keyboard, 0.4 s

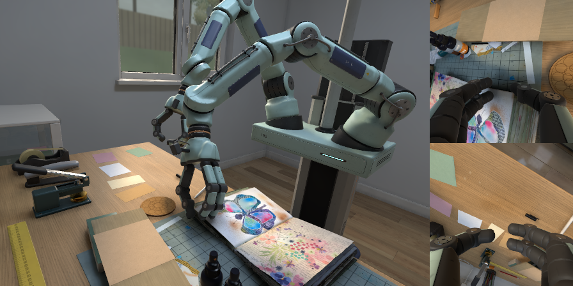R -151 274 816, -31 91 -28, 89 18 -42, 21, tips 0 -23 158, 15 21 159, -15 21 160. L -13 337 513, 8 85 -53, -71 42 56, 34, tips 0 29 177, 15 -27 178, -15 -28 178. Camera 382, 2 30 95, 100 -8 0

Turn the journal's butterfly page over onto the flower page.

R> x1 thumb 0 1 0 L> d6 r15 s5
